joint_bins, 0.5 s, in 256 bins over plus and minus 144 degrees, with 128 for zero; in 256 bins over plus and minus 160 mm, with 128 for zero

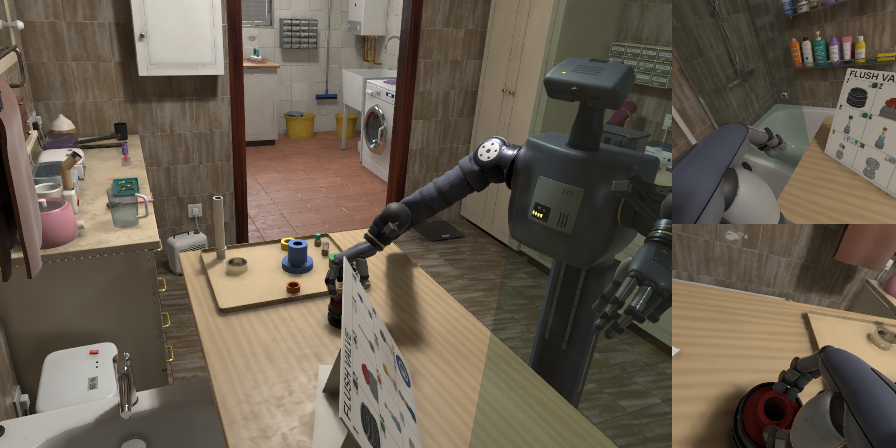R joints 38 35 -37 111 18 -91 83, 594 -207 66, 24 26 -93, 79 -61 3, 32, tips 15 22 124, 24 70 126, 6 68 125, -10 43 56, -22 42 51. L joints 86 80 -62 124 60 -74 82, 529 341 293, 40 -26 -88, -83 -51 -23, 92, tips 15 7 124, 23 -100 126, 6 -100 125, -10 -40 66, -21 -40 60. Torso joints 671. Base. Camera 1275 635 727, -55 -73 -40, -81 59 4

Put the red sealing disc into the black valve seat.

127 128 128 128 128 129 128 45 129 125 129 128 130 129 128 129 128 128 128 128 128 128 128 128 128 128 128 128 128 128 245 128 128 128 128 128 128 128 128 128 128 128 128 128 128 128 128 128 128 128
